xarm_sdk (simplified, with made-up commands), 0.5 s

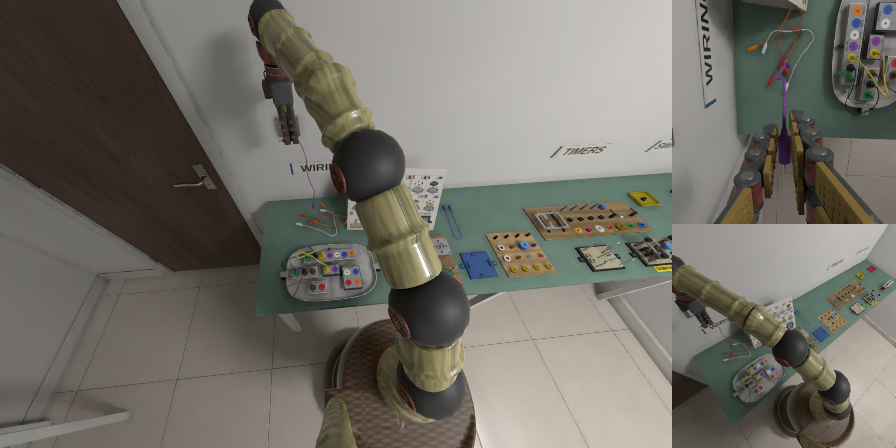R 677 317 497, 1 0 -100, -99 -14 -1, 11. Base. Camera 51 194 933, 55 -2 -83, -3 -100 0
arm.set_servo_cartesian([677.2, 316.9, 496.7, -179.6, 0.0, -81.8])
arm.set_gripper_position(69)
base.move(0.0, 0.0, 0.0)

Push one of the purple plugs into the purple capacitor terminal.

arm.set_servo_cartesian([677.1, 318.7, 497.4, -179.6, 0.2, -83.8])
arm.set_gripper_position(55)
base.move(0.0, 0.1, 0.0)
